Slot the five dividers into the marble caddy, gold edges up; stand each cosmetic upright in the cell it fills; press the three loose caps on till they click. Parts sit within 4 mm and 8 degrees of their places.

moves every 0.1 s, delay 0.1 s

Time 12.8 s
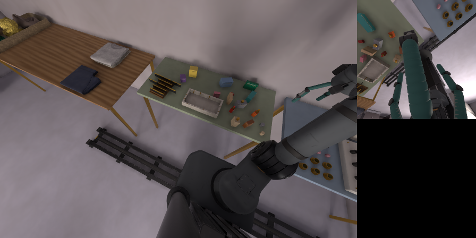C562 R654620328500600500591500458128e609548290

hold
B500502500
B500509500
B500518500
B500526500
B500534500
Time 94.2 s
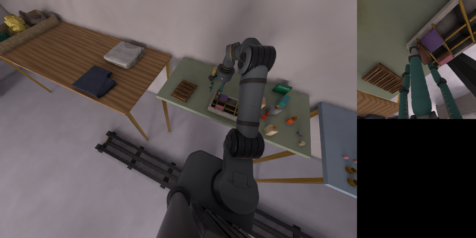C562 R566670392498600499590501456065e564568340

R500508500
R500502500
hold
hold
R500500500500500500510
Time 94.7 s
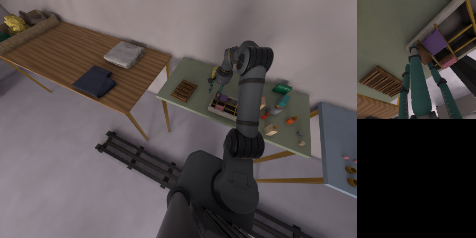C562 R566674392498600499590501456065e564570341

R500500500500500500508
hold
hold
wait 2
R500489500
R503478499500499500528
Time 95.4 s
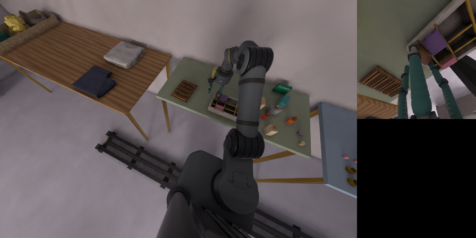C562 R566674392498600499590501456073e564570341

R514473494500492500500
R528475489500484500500
R541482485500478500500
R549489483500473500500
R552493482500471500500
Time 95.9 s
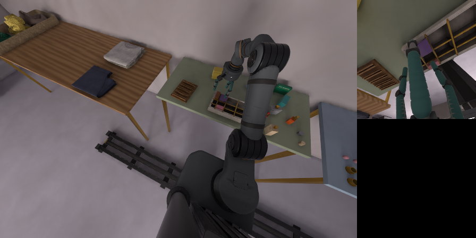C562 R578662388499600500597501477094e571563335

R553495481500471499500
R553496481500471499500
R553497480499471499500
R553498481499471500500
R553498482500471500500
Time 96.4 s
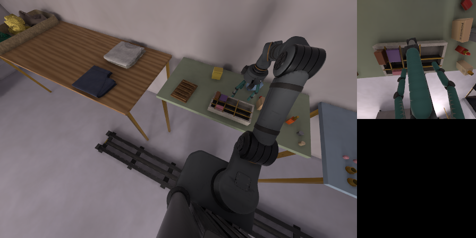C562 R606659378499600500595501531101e589561327

R552498481500471499500
R553497481500471499500
R552497481500471499500
R553498481500470500500
R553500481500470500500
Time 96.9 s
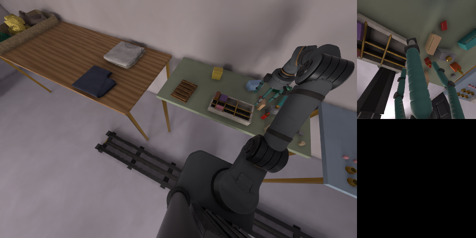C562 R635658368500600500564500577101e606564320

R553503481500471499500
R550508482500472499500
R546512484500475499500
R533518489500482499500
R518520494500490499500
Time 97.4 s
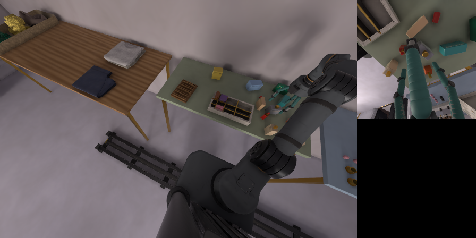C562 R662660358499600500516500599101e624575315

R507512499500496499500
hold
hold
R500500500
R500501500
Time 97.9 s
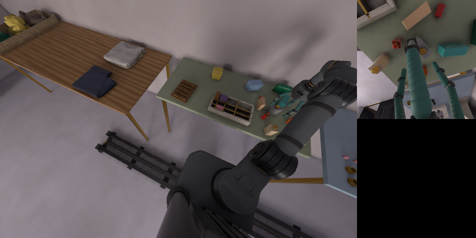C562 R667666356500600499507501600101e627580315

R499503501
R499506501
R499512501
R500518500
R500520500
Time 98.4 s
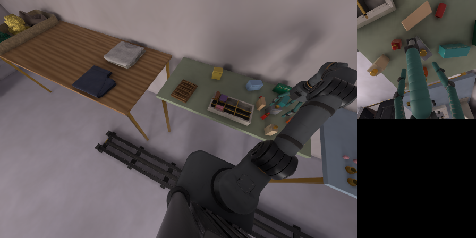C562 R667669356500600499507501600101e627581315

R500518500
R500512500
R500505501501500500477
hold
R500501500
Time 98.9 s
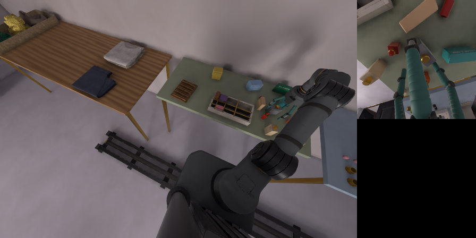C562 R667677356500600500507500600099e628584316

hold
R500500500
hold
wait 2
R500500500499500500504
R500499500
